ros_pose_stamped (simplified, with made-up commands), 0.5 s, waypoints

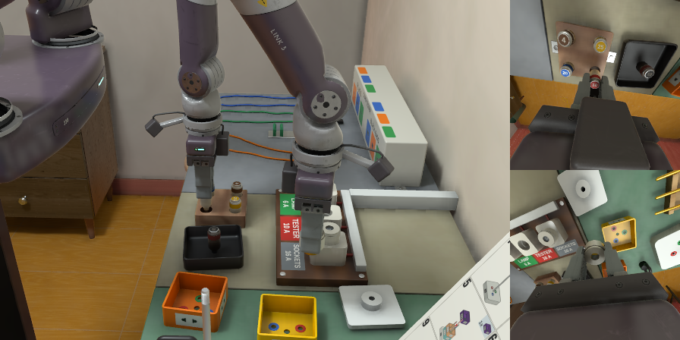R 514 -151 137, 1 0 -100, -14 -99 0, 35. L 325 72 77, -1 0 -100, 0 -100 0, 20. Base. Camera 453 -812 620, -3 87 -49, 100 4 1
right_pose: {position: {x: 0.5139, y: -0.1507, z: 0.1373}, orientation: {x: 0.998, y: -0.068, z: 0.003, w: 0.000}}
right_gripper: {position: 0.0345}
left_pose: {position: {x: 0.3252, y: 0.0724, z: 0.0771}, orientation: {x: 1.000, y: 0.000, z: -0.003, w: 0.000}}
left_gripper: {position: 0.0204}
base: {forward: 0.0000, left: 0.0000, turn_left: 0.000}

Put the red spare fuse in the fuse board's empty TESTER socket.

right_pose: {position: {x: 0.5137, y: -0.1508, z: 0.1369}, orientation: {x: 0.998, y: -0.068, z: 0.003, w: 0.000}}
right_gripper: {position: 0.0248}
left_pose: {position: {x: 0.3888, y: 0.0617, z: 0.1311}, orientation: {x: 1.000, y: 0.000, z: -0.001, w: 0.000}}
left_gripper: {position: 0.0004}
base: {forward: -0.0001, left: 0.0000, turn_left: 0.000}
